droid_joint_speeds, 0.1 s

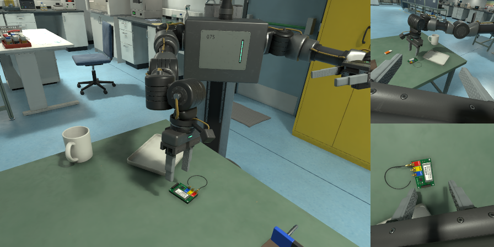R joints 77 -5 0 26 -58 -97 5, 745 -153 75, 16 -7 -98, 83 -53 18, 61. L joints 76 54 -48 86 -59 47 -127, 580 243 298, 9 -98 -20, -99 -6 -14, 110. Torso joints 620. Camera 1261 -120 496, -88 -3 -47, -5 100 3

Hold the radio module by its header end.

[0.16, 0.01, 0.22, -0.53, 0.60, -0.01, -0.37, 0.45, 0.00, 0.00, 0.00, 0.00, 0.00, -0.01, 0.01, 0.00, 0.000]
